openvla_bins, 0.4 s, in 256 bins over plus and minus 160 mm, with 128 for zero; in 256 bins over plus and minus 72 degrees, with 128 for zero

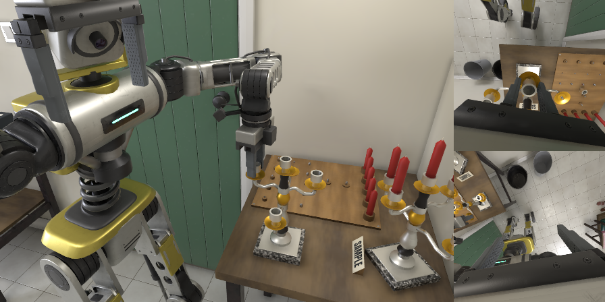R -139 -68 363, 4 87 50, -45 46 -76, 110. L 69 40 777, 4 87 50, 48 -45 75, 34. Base. Camera 648, -3 -87 -50

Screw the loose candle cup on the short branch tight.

128 128 128 128 128 128 255 128 128 127 125 51 84 78 128 128 128
